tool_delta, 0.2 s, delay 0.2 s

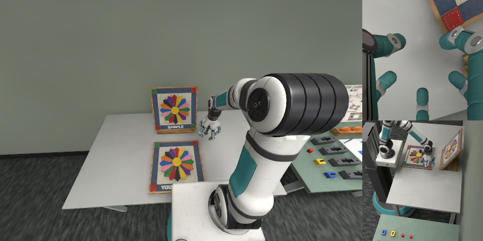R 177 652 463, -1 100 0, -16 0 99, 75, tips 0 -46 147, 43 -14 147, 27 37 147, -27 37 147, -43 -14 147. Base. Camera 798, 0 75 66, 100 0 0

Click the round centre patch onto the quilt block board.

R491505496500499503499t500501500i500500500m500500500r500500500l500500500 B500500500
